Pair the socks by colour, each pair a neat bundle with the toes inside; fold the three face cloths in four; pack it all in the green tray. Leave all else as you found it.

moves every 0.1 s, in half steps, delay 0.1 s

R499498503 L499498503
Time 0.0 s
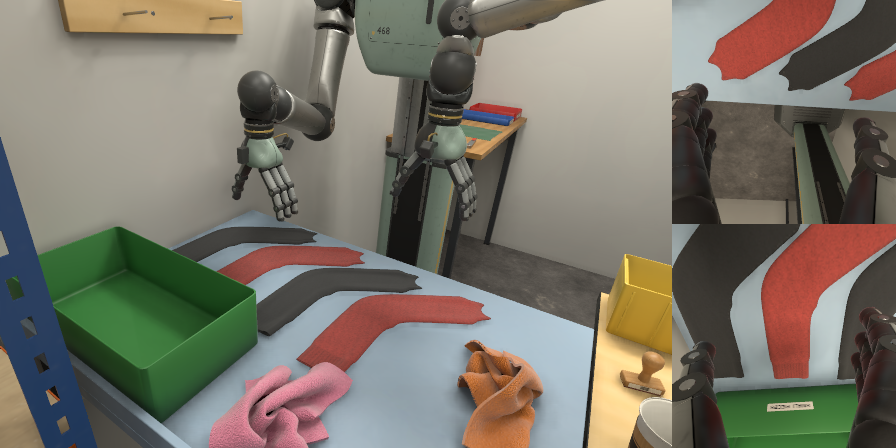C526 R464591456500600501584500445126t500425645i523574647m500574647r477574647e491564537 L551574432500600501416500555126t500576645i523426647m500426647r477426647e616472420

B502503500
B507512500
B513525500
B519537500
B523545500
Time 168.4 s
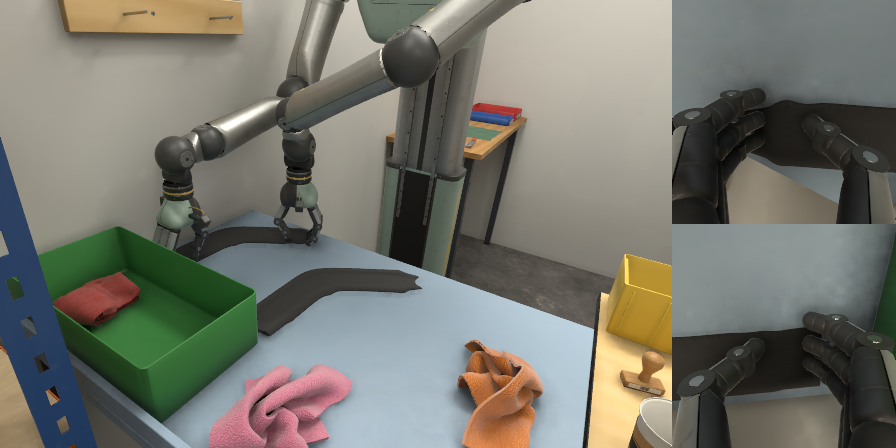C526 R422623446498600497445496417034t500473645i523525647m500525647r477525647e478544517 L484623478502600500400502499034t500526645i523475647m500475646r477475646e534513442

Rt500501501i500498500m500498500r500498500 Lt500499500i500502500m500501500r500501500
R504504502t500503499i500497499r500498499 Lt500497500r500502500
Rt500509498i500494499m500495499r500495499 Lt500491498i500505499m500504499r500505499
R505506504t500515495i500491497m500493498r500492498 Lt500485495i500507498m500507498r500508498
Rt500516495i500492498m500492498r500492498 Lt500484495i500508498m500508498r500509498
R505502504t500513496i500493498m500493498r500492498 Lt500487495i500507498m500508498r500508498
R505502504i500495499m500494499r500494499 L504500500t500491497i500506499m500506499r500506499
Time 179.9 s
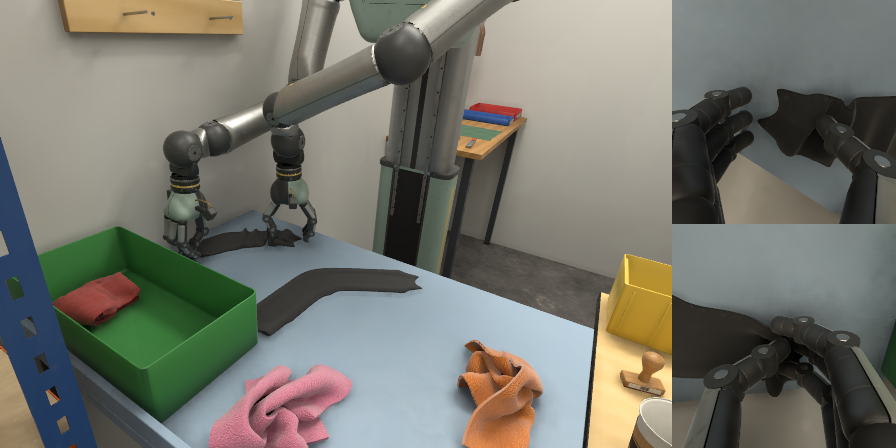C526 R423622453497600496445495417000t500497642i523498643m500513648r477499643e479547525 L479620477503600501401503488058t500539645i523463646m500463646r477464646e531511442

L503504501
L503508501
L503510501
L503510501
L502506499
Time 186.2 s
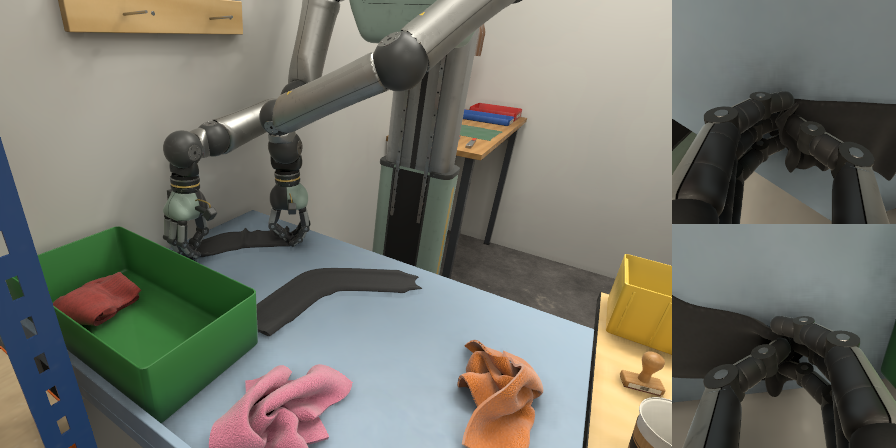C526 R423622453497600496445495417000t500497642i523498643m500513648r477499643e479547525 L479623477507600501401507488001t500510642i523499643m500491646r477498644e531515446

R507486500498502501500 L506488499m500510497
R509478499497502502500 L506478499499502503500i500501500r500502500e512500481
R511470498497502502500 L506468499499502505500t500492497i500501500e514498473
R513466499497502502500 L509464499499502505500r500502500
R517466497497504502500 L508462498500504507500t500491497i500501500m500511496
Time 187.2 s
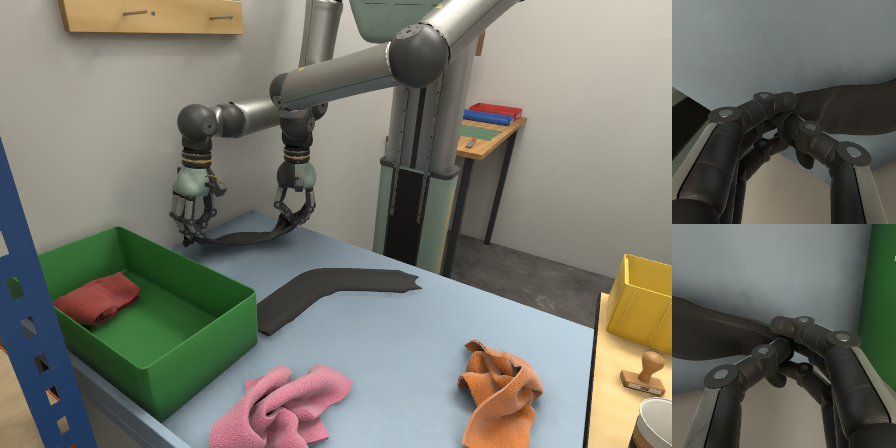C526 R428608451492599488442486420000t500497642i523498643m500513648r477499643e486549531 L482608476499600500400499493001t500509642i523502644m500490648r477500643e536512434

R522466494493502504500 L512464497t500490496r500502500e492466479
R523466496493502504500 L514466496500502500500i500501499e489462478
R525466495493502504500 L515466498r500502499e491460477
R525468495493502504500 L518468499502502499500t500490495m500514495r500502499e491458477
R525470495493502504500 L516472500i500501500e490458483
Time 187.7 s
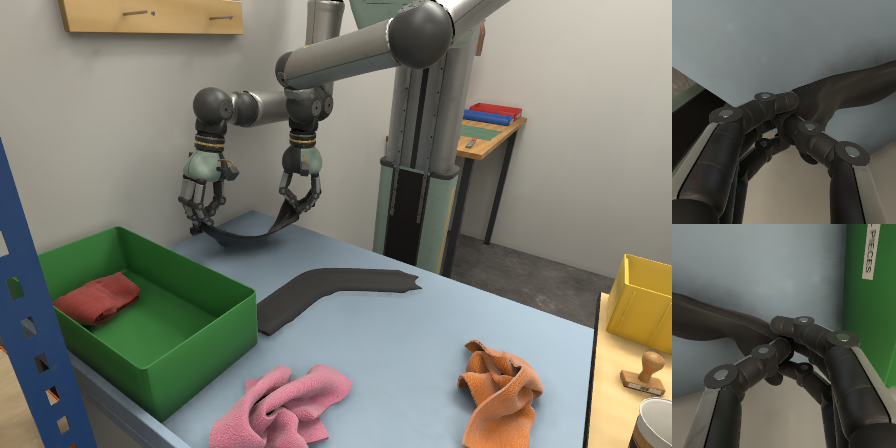C526 R434599449488598482441478422000t500497642i523498643m500513648r477499643e489550535 L485599475499600500400499494001t500508643i523503643m500490648r477501644e535503428

R520476495495502503500 L513478499500502500500r500502499e492464486
R517482497497500502500 L511482498e494474490
R509488499 Le497488495
L504496500
hold
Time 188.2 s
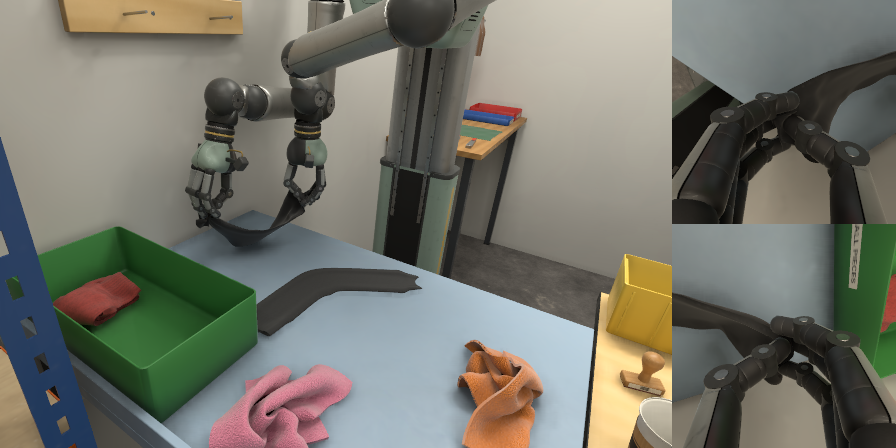C526 R437594448486597479441474423000t500497642i523498643m500513648r477499643e490550539 L488595474500600500400500496000t500508643i523503643m500490648r477502644e533495425

hold
hold
B500502500
B500511500
R504498500 L503498501 B500526500
B500541499
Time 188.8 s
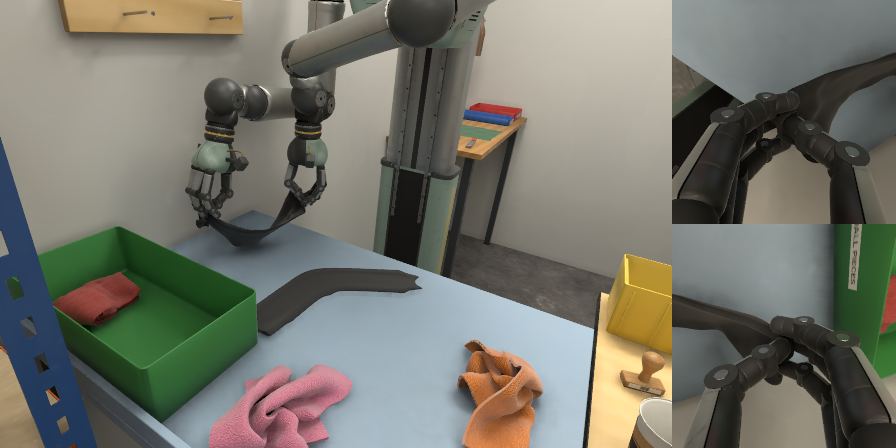C526 R438594448486597478441474423000t500497642i523498643m500513648r477499643e492550537 L489595474500600500400500496000t500508643i523503643m500490648r477502644e535495424

B500550499
B500554500
B500553500
B500543500
B500529500
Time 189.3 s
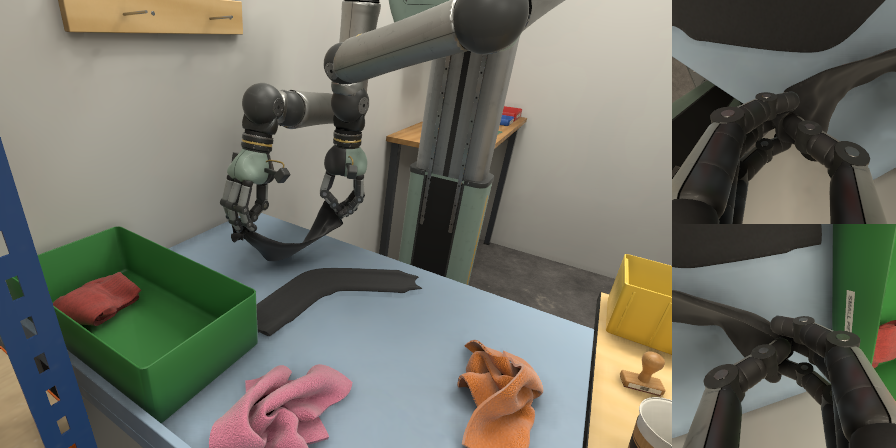C526 R462594432486597479441474423000t500497642i523498643m500513648r477499643e513550523 L512595459499600500400499496000t500508643i523503643m500490648r477502644e557495409

B500514500
hold
hold
hold
hold
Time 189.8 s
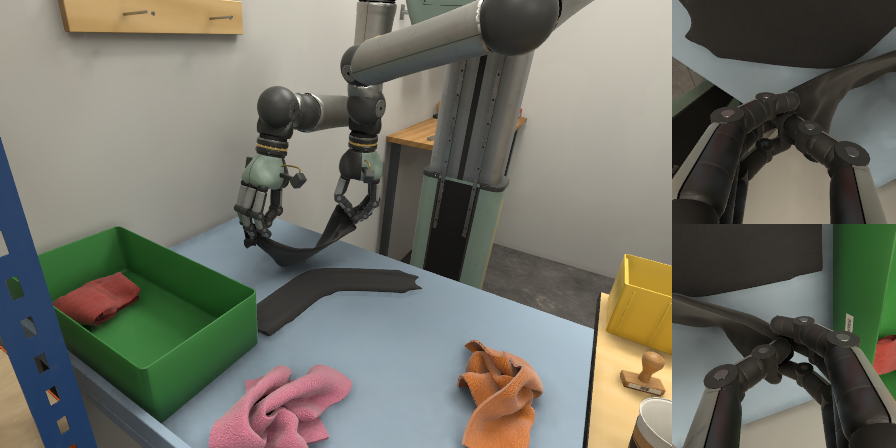C526 R467594429486597478441474423000t500497642i523498643m500513648r477499643e520550519 L517595456500600500400500496000t500508643i523503643m500490648r477502644e562495405

hold
hold
hold
hold
hold
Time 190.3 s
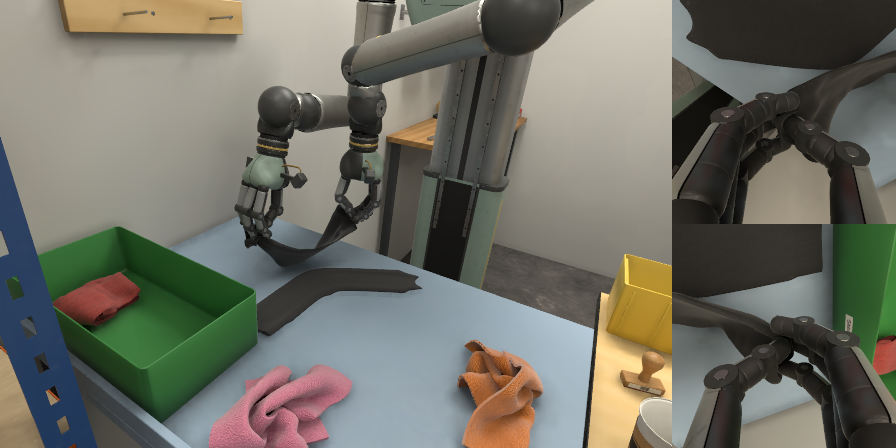C526 R467594429486597479441474423000t500497642i523498643m500513648r477499643e520550519 L518595455500600500400500496000t500508643i523503643m500490648r477502644e563495405

hold
hold
hold
R505500497 L506500499
R508506493502498499500 L511504498
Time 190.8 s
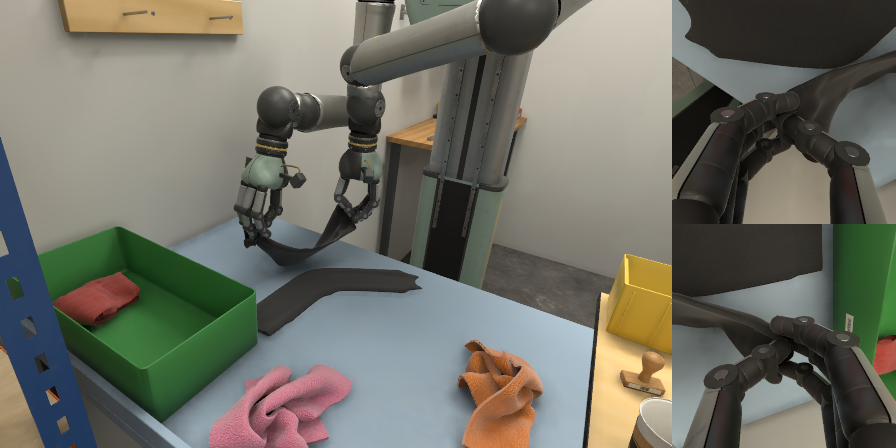C526 R467594429486597478441474423000t500497642i523498643m500513648r477499643e520550519 L517595455500600500400500496000t500508643i523503643m500490648r477502644e563495405

R509510488503498498500 L517506497500502500500
R514512485504498500500 L520508495
R515514482504496500500 L519512493
R515516482505496497500 L521514492500502500500
R514518480505498497500 L520514490
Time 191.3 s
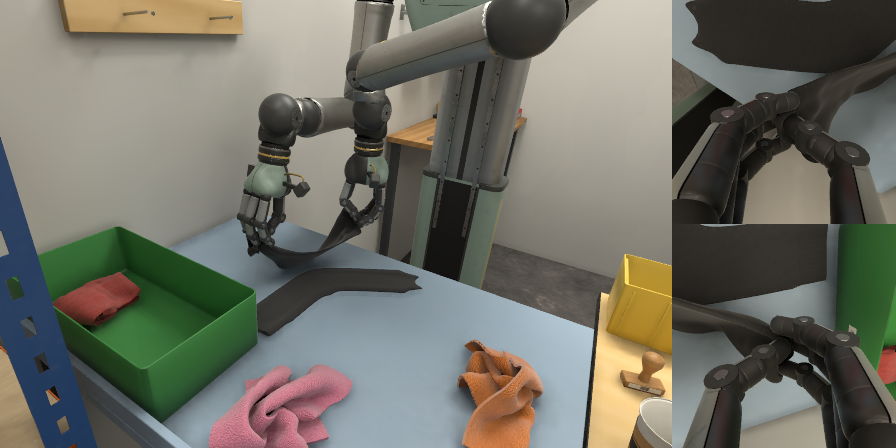C526 R469597425487597481443477421000t500497642i523498643m500513648r477499643e518550517 L521597454500600500400500497000t500508643i523503643m500490648r477502644e565496403

R513518483503498498500 L519516489
R512518481503498498500 L516518488
R513518483505498497500 L515518486
R510518482 L514518485
R510520482503500498500 L513520483
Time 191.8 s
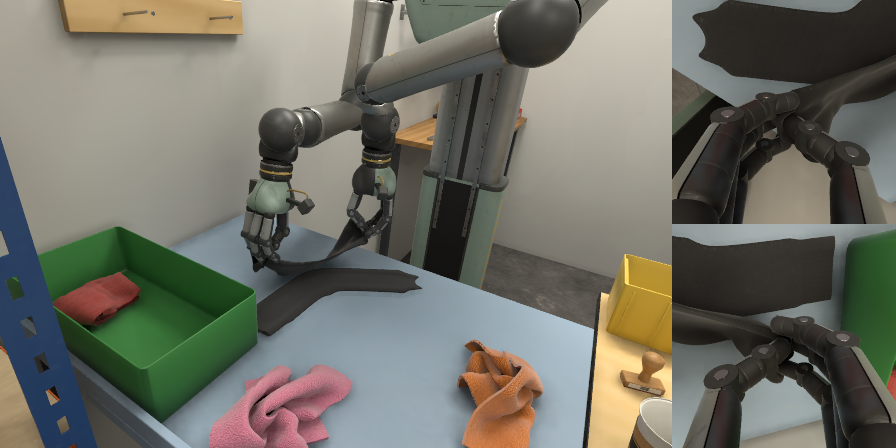C526 R472603420491598486444483419000t500497642i523498643m500513648r477499643e516549511 L525602451500600500400500498000t500508643i523503643m500490648r477502644e569499401

R511520484505500497500 L511522484500502500500
R510520482505498497500 L512522481
R510520482503498498500 L512522481
R512520481503498498500 L511522479
R513520483503498498500 L509522480
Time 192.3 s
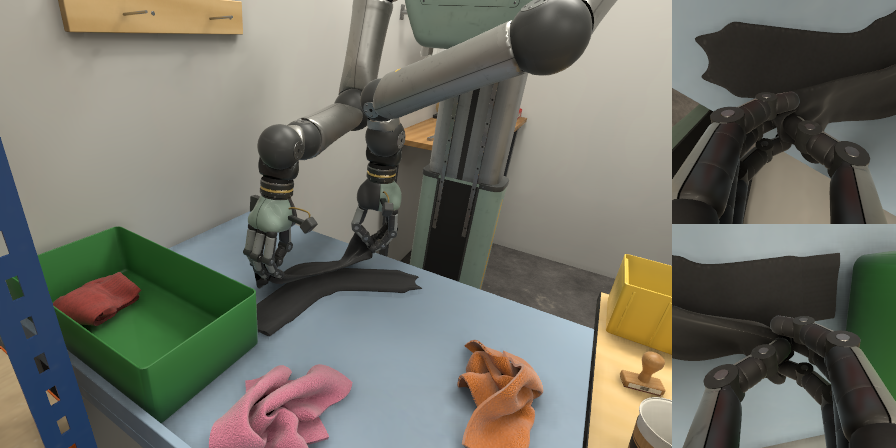C526 R475609415493599490444487418000t500497642i523498643m500513648r477499643e514548505 L528608445500600500400500498000t500508643i523503643m500490648r477502644e573501399

R511518484503500498500 L509520480
R511520484503500498500 L509520480
R510518482503498498500 L510520482498502501500
R513518483503498498500 L511520479
R515516482503500498500 L511518479
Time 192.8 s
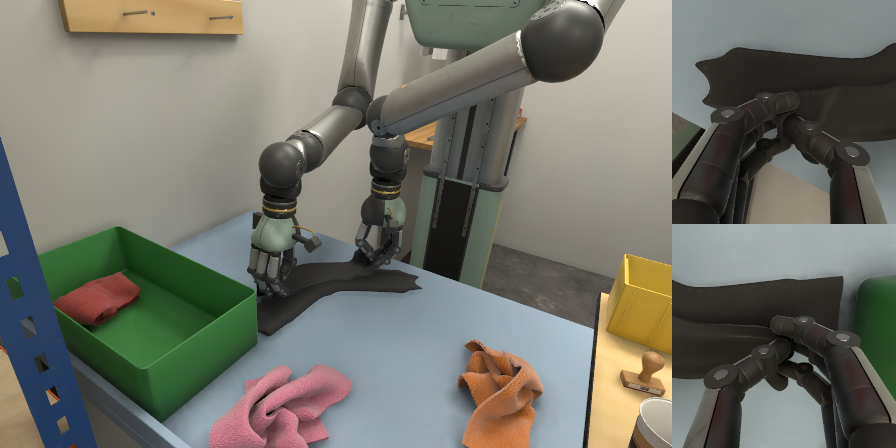C526 R478615410496600493445492417000t500497642i523498643m500513648r477499643e513546498 L530614440500600500400500499000t500508643i523503643m500490648r477502643e576503398

R516518484503500498500 L511518479
R515516482 L509518480502500499500
R514514485502500499500 L509516480
R512512486502500499500 L508514482499500498500
R513510490502500499500 L505510485
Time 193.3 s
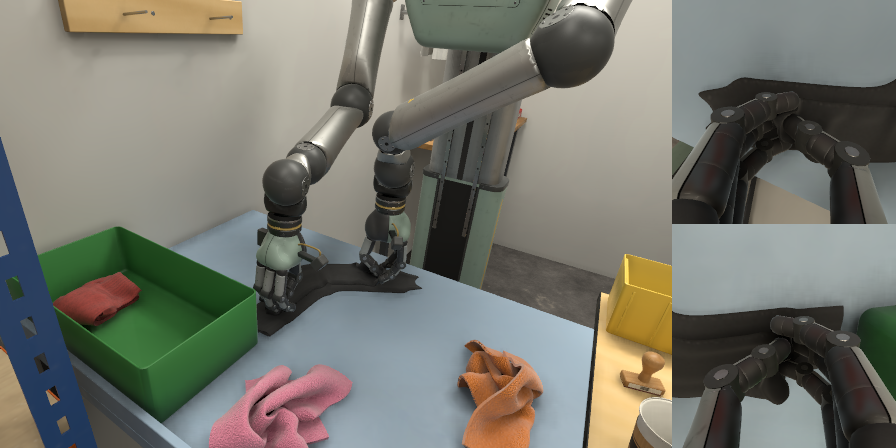C526 R481620405497600496445495417000t500497642i523498643m500513648r477499643e513543491 L532619434501600500400501499000t500508643i523503643m500490648r477502643e579504396

R510508494 L504506491
R505502497 L504502495
hold
hold
hold
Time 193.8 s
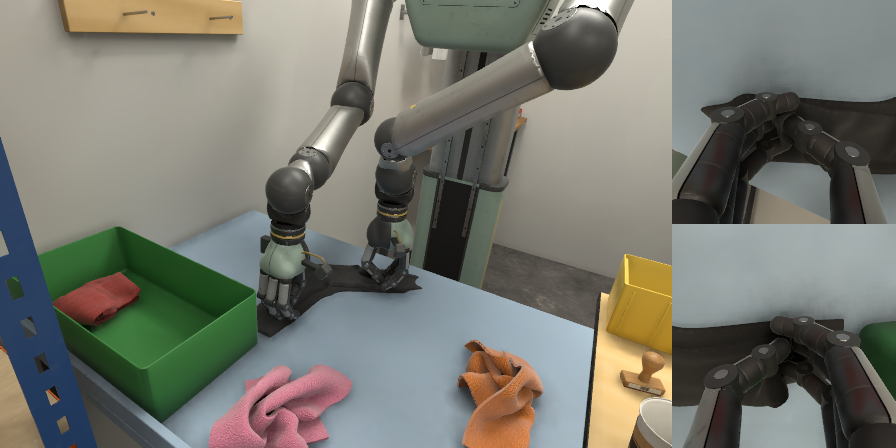C526 R483622403498600497445496417000t500497642i523498643m500513648r477499643e513542488 L533621431501600500400501499000t500508643i523503643m500490648r477502643e580504396

R502496499 L503498501
R503494498502500499500 L505496501
R504494495 L509494499
R504494495502500499500 L511492498
R504494495503500498500 L510494497501500502500
R504494495502500496500 L511496498
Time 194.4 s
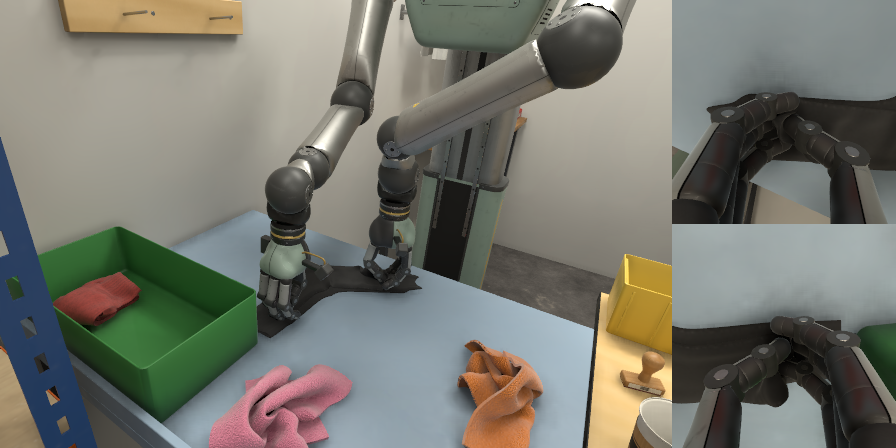C526 R483621402498600498445497417000t500497642i523498643m500513648r477499643e512541487 L534620431501600500400501499000t500508643i523503643m500490648r477502643e581504395

R502496496 L511500498
R501500497498500501500 L509502499
R499504498 L507504500499500498500
R498506501497500502500 L507504500
R500506500 L505504501
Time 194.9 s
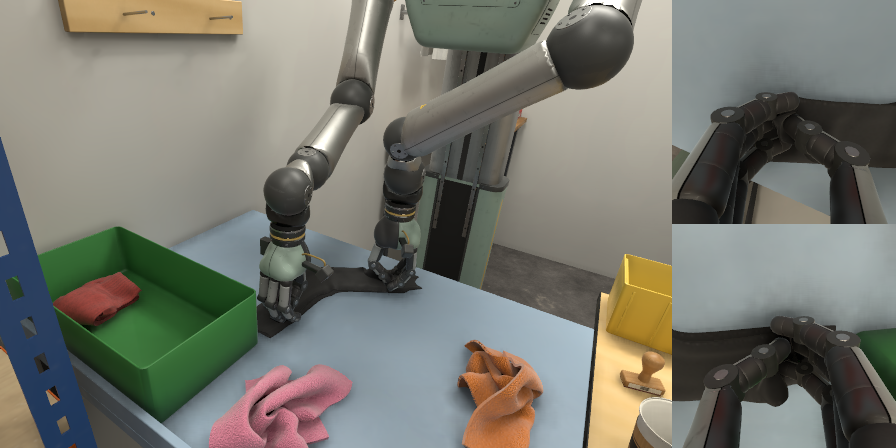C526 R484621401500600499445499417000t500497642i523498643m500513648r477499643e512540485 L537621430501600500400501499000t500508643i523503643m500490648r477502643e583504394

R501504502 L504504500
R501502502498500501500
R501500502 L503500501
hold
hold
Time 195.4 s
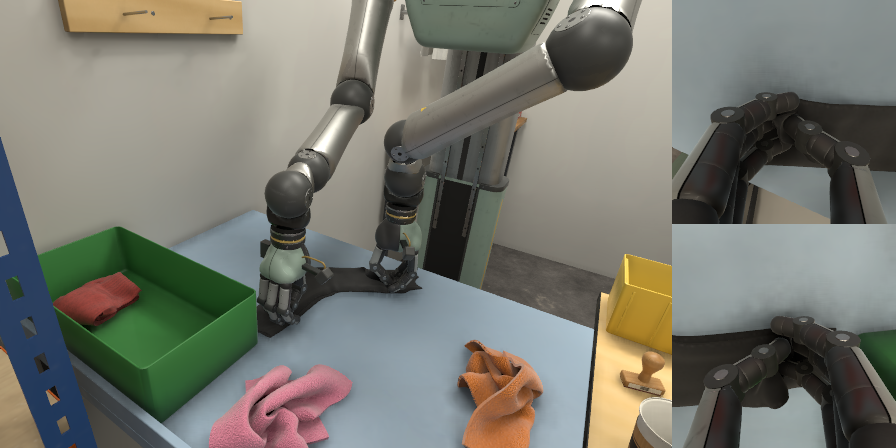C526 R484623401499600497445497417000t500497642i523498643m500513648r477499643e512540485 L537622430501600500400501499000t500508643i523503643m500490648r477502643e583504394

hold
hold
R501500502
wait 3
R501500502 L500502500
R501502502
L501502502
R501502502 L501504502
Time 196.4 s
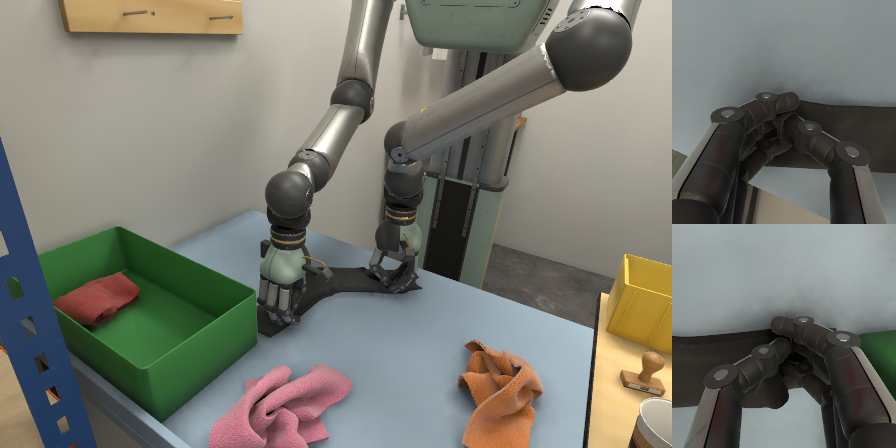C526 R484623401499600497445497417000t500497642i523498643m500513648r477499643e512540485 L537622430501600500400501499000t500508643i523503643m500490648r477502643e583504394

L501504502
Lt500490495
R499504503
hold
hold
R501502502
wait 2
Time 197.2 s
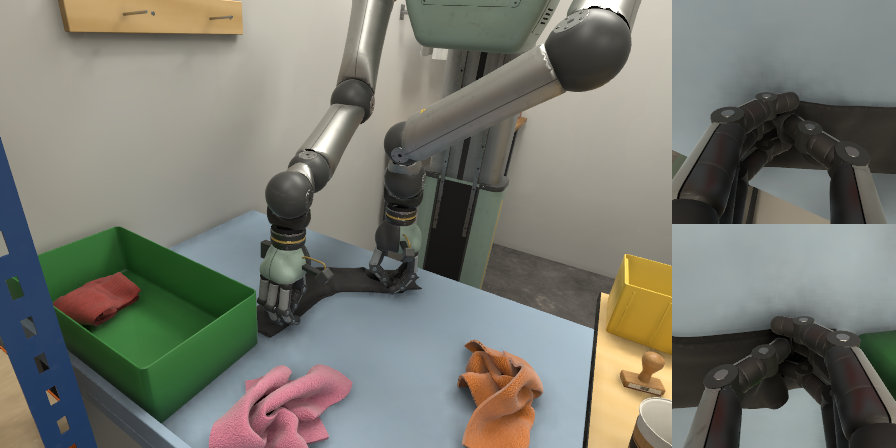C526 R484623401498600497445496417000t500497642i523498643m500513648r477498643e512540485 L537622430502600500400502499000t500508643i523503643m500490648r477502643e583505394

L503504501t500491496i500499501m500513495r500501500
L505502501t500496499i500494502m500508497r500495502
R498502501t500507496i500501501r500501501 L508502502t500503501i500488503m500501498r500489503
Rt500501499i500506502m500491496r500505502 Lt500506502i500486503m500498499r500486503
R500502500t500493502i500511503m500496498r500510503 L508502502t500505502i500490502m500499498
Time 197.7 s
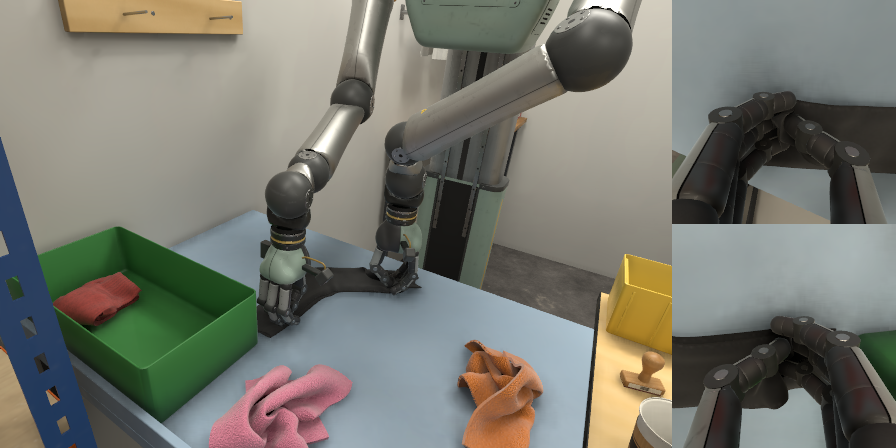C526 R484623400499600497445496417000t500497642i523498643m500513648r477499643e512540485 L538622430501600500400501499001t500509643i523499645m500490648r477499645e583505394

R500502500t500490503i500512503m500499498r500512503 L508502502t500508502i500491501m500495499r500490501
Rm500498499r500511503 L507502500i500496500m500497500
Rt500490503i500506501m500501499r500511502 L507502500t500510502i500494500m500494500r500492500
R498500501t500490503i500504501r500510502 L507502500t500508502i500497500m500497500r500497500
Rt500489503m500502500r500510502 L507502500t500511501i500495500m500495500r500496500
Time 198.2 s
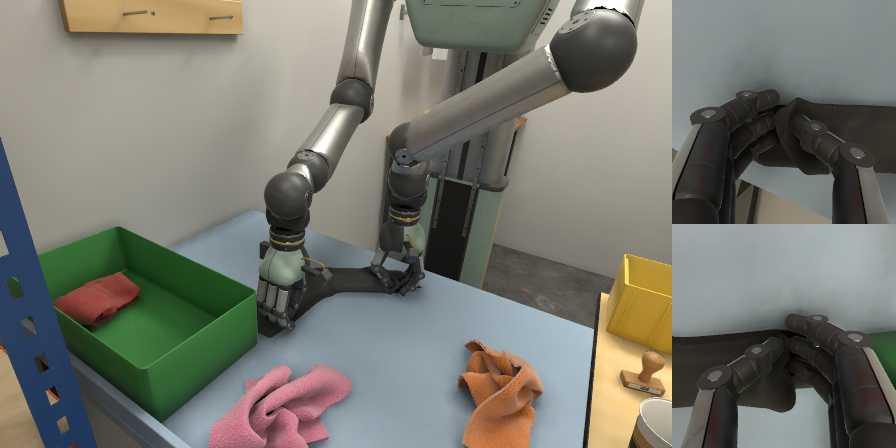C526 R483623400499600497445496417004t500490644i523511646m500511647r477509646e512540485 L539622430501600500400501499010t500514644i523486646m500487646r477485646e584505393

R500502500t500489502i500503500m500503500r500509501 L505502501t500510501i500497500r500498500
L505502501t500512501i500495500m500495500r500496500
R501502502t500490501i500503500m500503500r500506500 L505502501i500497500
L505502501t500512501i500495500m500493500r500495500
R499504503t500491501i500503500m500503500 L505502501
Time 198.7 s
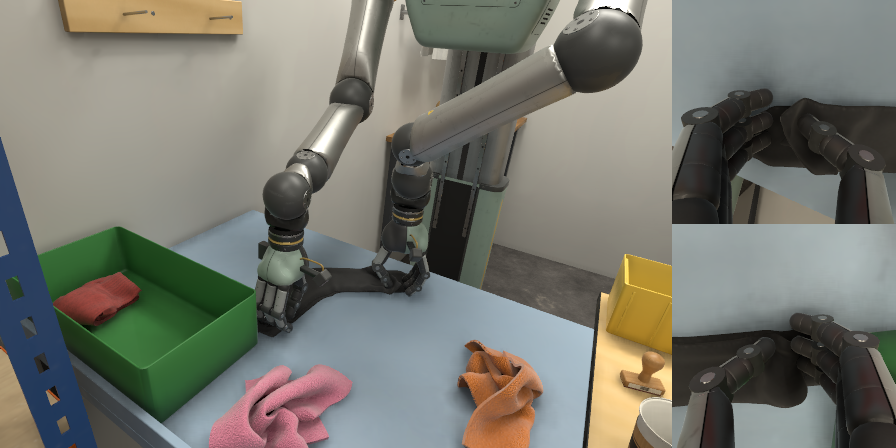C526 R483623399498600497445496417015t500482645i523514646m500514646r477519647e512539484 L541622430501600500400501499024t500523644i523480646m500481646r477481646e585505393

Lt500512501i500495500m500494500r500495500
Rt500493501i500503500m500503500r500502501 L504502500t500511501i500496500m500495500r500496500
R500504504i500502500 L505502501t500511501i500495500r500495500
Rt500493501i500502500m500502500 L505502501t500511501i500495500m500496500r500495500
R501504502 L505502501
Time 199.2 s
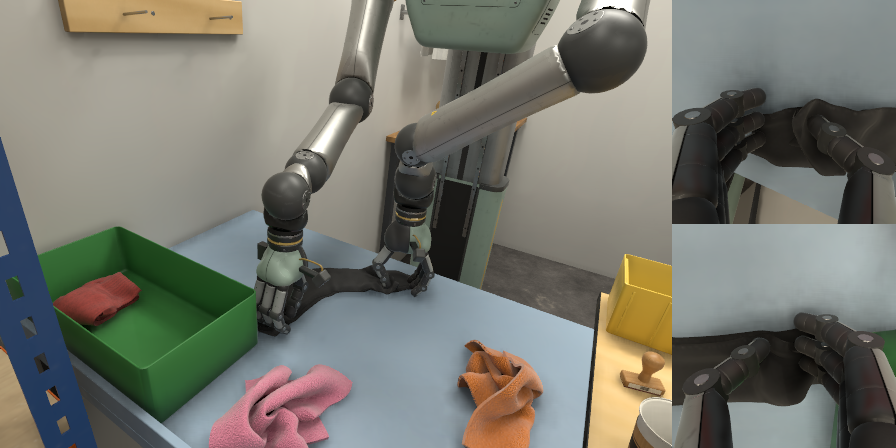C526 R483623399499600497445496417023t500478645i523518647m500518646r477521647e511539483 L542622430501600500400501499040t500532645i523475646m500474646r477475646e586505392

Ri500502500m500502500r500503500 Lt500509500i500495500m500495500r500495500
Rt500494502 L504502502t500507500
R499504503t500493502i500503500m500503500r500504500 L505502501t500508500i500495500m500495500r500495500
Ri500502500 L505502501t500505500
Rt500493501i500503500m500503500r500503500 L505502501t500506500i500496500m500496500r500495500
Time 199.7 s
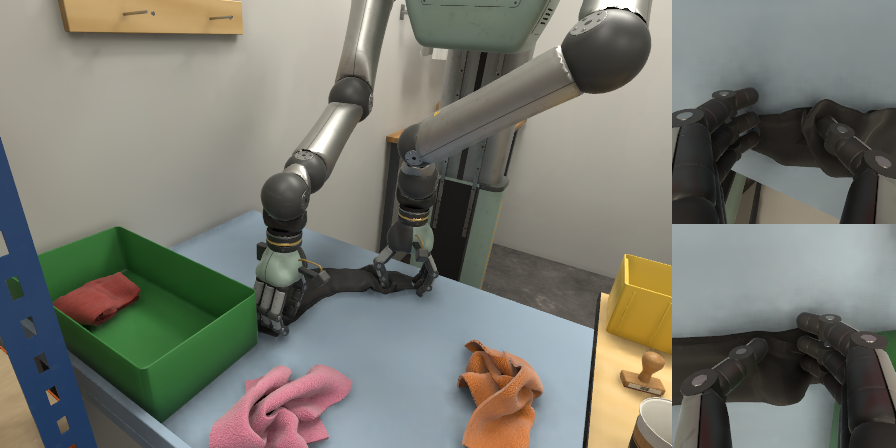C526 R482623398499600497445497417027t500475645i523520647m500520646r477523647e511539483 L544622430501600500400501499054t500540645i523468647m500469646r477469646e587505392

R500504504r500501500 L505502501t500504501i500497500
Rt500494501m500501500r500499500 Lt500503501
R502502503r500498500 L503504501t500501501
Rt500497501i500499500r500499500 L501504502t500500501
R500504504t500504499i500497499m500498499r500498499 L501502502t500499500
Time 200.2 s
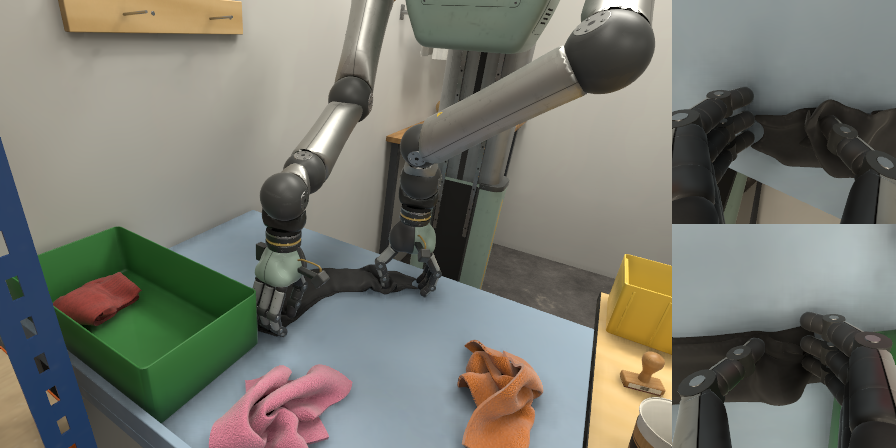C526 R482623398499600497445497417032t500473645i523523647m500523646r477524647e511538482 L544622430501600500400501499060t500543645i523465646m500465646r477464646e588505391

Rt500508498i500496499m500496499r500497499 Lt500498500
Rt500509498i500496499r500496499 Lt500497500
hold
Ri500498500m500498500 Lt500496500
Rt500501500 Lt500496500
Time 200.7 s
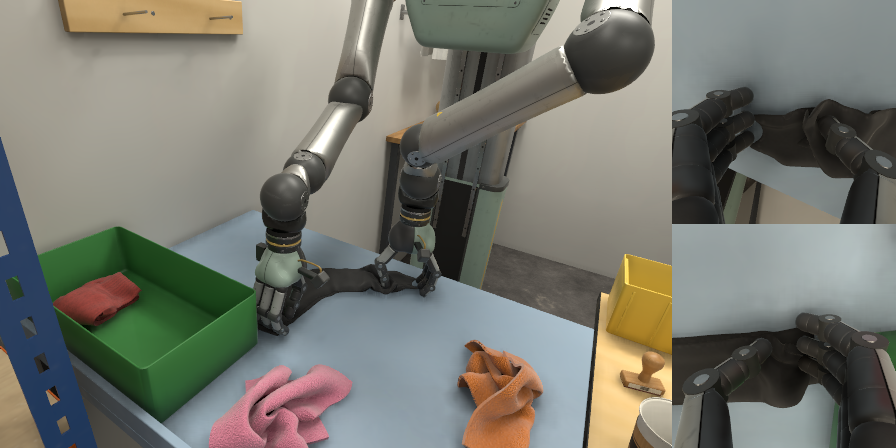C526 R482623398499600497445497417022t500480643i523519646m500520646r477520646e511539482 L544622430501600500400501499059t500541645i523465646m500465646r477464646e588505391

hold
R501500502t500498501r500500501 Lt500495500
R501496502i500501501m500501501 L503500501
R502492503 L501496502
R503488505499500503500t500498501 L497492502t500496500
R503482505498500504500i500499500 L494488501
R504480507m500499500 L492486502t500499500
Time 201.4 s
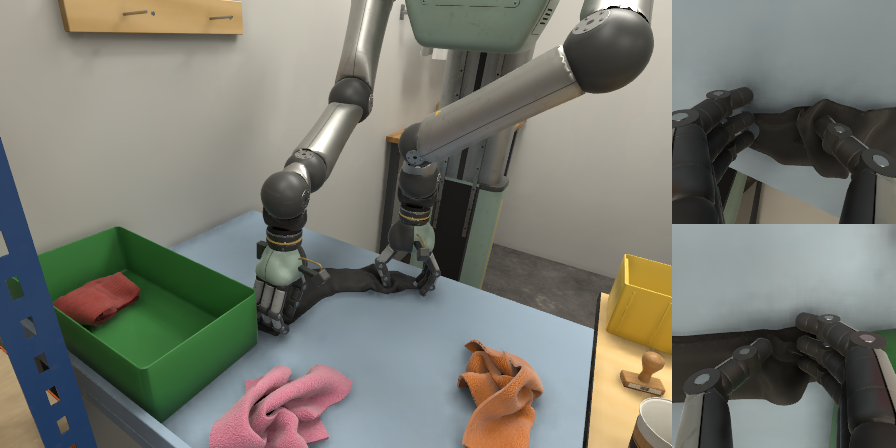C526 R482622399498600497445496417023t500479644i523519647m500520647r477520647e511539484 L544622430501600500400501499054t500537645i523465646m500465646r477464646e587504391

R502478508498500501500t500498501i500502500m500502500r500502500 L493484504t500501500
R503476510497500502500t500497501i500504500m500503500r500503500 L495484503t500502500
R505482509 L498488501
R503490505 L500494500
hold
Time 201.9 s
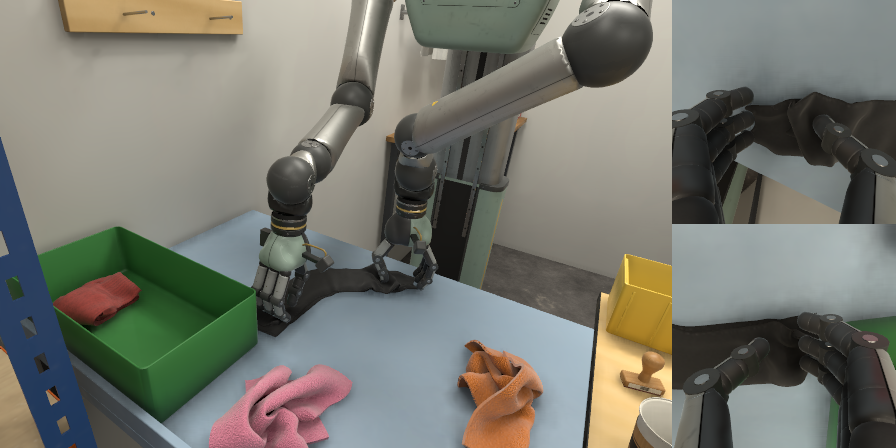C526 R483617400496600494445493417027t500477645i523522647m500522647r477522647e513542489 L542618430501600500400501499054t500537645i523465646m500465646r477464646e586502391

R501498502t500499500m500501500 Lt500499500i500501500r500501500
R502494503 L501496502t500497500i500503500m500503500r500504500
R501490506498500501500 L500494504i500502500m500501500r500502500
R499484510497500502500 L500492507t500499500i500501500m500500501r500500501
R497478514495500503500 L500488507499498503500t500498500i500502500m500502500r500502500
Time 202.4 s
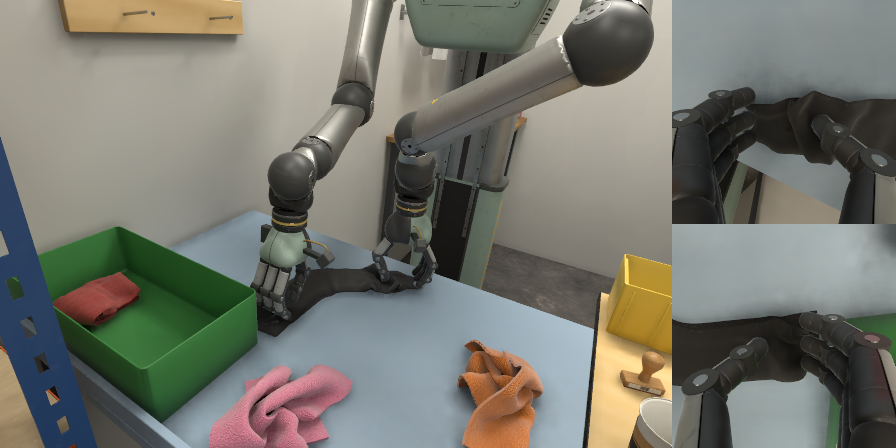C526 R483615401496600494445492417030t500476645i523523647m500523647r477523647e513542490 L542617431501600500400501499051t500535645i523466646m500466646r477466646e586502391

R493476516495500503500 L498488508t500494499i500503500m500503500r500503500
R492478518495500503500 L498490508t500499500i500501500m500501500r500501500
R489482521495500503500 L499492510500498500500m500501500r500501500
R487486524495500503500 L498494508t500501500
R484486528495500503500 L497498511500498500500
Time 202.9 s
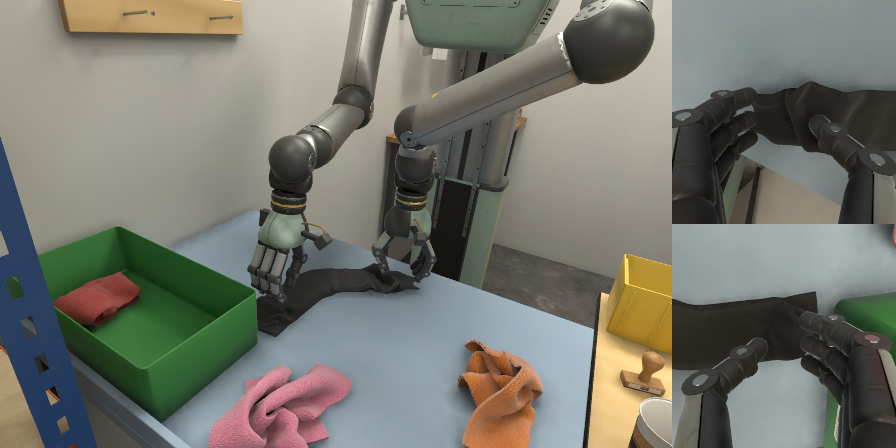C526 R480610405493599489445487417030t500476645i523523647m500523647r477523647e513545497 L541615432500600500400500498048t500533645i523468647m500468646r477468647e586501390

R482488532495500503500 L497498511499498498500
R478492534495500503500 L497498511501498497500
R475492536496500505500 L496500509
R472494535496500505500 L497500507
R470494536497500502500 L499500505499498498500
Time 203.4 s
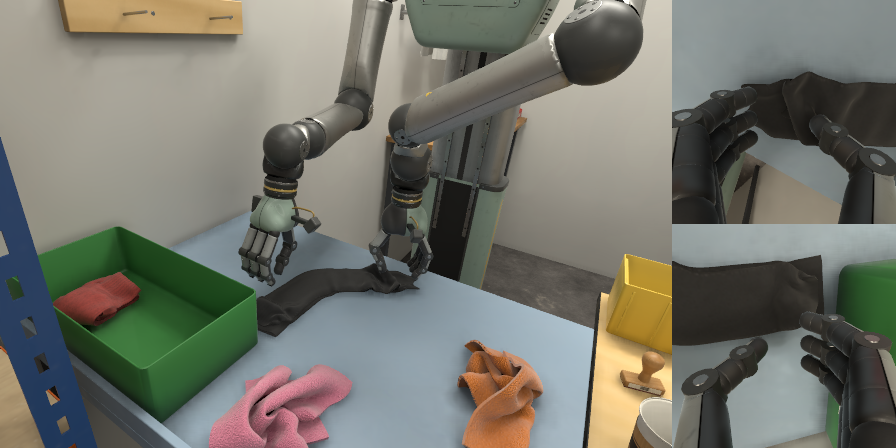C526 R474607414489598484446481418030t500476645i523523647m500523647r477523647e514548506 L540615435502600500400502496048t500533645i523468647m500468646r477468647e584502392

R468496536497500502500 L500500504
R464498538497500502500
R461496537 L502500503
R458496539498500501500
R457498537 L501502502
